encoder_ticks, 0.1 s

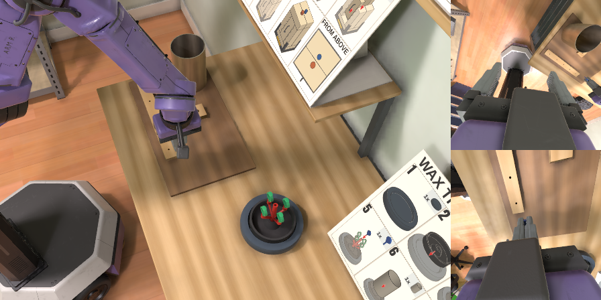R joints 158 15 -36 127 28 -35 -113, 340 -426 82, 6 13 -99, 92 -40 0, 5. L joints 128 5 75 76 94 110 -149, 461 -51 309, 0 0 -100, 0 -100 0, 94. Torso joints 731. Base. Camera -30 -946 1010, 39 39 -84, 71 -71 0
3850,2218,1637,3494,2364,1645,768,5,3503,2109,2904,2918,3113,3294,350,94,731,0,0,2048

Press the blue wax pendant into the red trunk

3843,2253,1560,3370,2367,1517,765,0,3503,2109,2904,2917,3113,3295,349,94,730,0,0,2048
